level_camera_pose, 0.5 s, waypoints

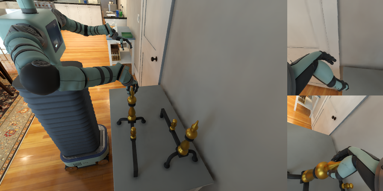R -38 476 588, -1 100 -2, 59 2 81, 23, tips 11 21 104, 19 56 106, 4 56 105. L -111 394 1072, 45 76 -46, -72 0 -69, 69, tips 13 1 104, 18 -81 106, 3 -80 106. Base. Camera 1552, 4 64 77, 100 -6 0
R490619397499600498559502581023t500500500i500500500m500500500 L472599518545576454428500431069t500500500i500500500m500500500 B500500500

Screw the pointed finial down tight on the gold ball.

R490619397499600500600501497008t505516496i498486496m500494498 L472598518545576453428500431070i500499500
